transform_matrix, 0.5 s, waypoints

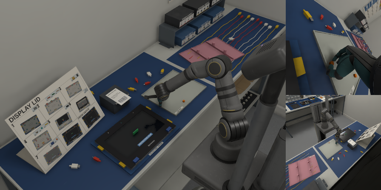R 495 -69 9, 0 0 -100, 50 -86 0, 7, tips 15 26 91, 15 53 92, 6 37 62. Base. Camera -203 887 1169, 48 -55 -68, -76 -65 0
matrix: 0.863 0.505 0.001 0.495 0.505 -0.863 0.001 -0.069 0.001 0.000 -1.000 0.009; gripper: 0.007; thumb: 0.015 0.026 0.091; index: 0.015 0.053 0.092; middle: 0.006 0.037 0.062
base: 0.000 0.000 0.000

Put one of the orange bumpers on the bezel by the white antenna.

gripper: 0.003; thumb: 0.015 0.027 0.091; index: 0.015 0.048 0.091
